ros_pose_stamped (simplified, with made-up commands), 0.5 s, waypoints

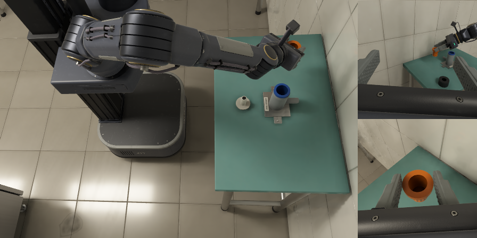R 638 -149 969, 56 61 -56, 73 -68 0, 45. L 315 237 1180, 81 -58 -7, -58 -81 -3, 110. Base. Camera 399 -706 1721, -11 39 -91, 99 3 -11
right_pose: {position: {x: 0.6375, y: -0.1491, z: 0.9693}, orientation: {x: -0.809, y: -0.354, z: -0.431, w: 0.189}}
right_gripper: {position: 0.0455}
left_pose: {position: {x: 0.3152, y: 0.2373, z: 1.1804}, orientation: {x: 0.693, y: -0.235, z: 0.653, w: 0.196}}
left_gripper: {position: 0.1100}
base: {forward: 0.0000, left: 0.0000, turn_left: 0.000}

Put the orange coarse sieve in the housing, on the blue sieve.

right_pose: {position: {x: 0.6012, y: -0.2702, z: 0.9893}, orientation: {x: -0.844, y: -0.257, z: -0.449, w: 0.138}}
right_gripper: {position: 0.0414}
left_pose: {position: {x: 0.3154, y: 0.2369, z: 1.1804}, orientation: {x: 0.693, y: -0.235, z: 0.653, w: 0.196}}
base: {forward: 0.0000, left: 0.0001, turn_left: 0.000}
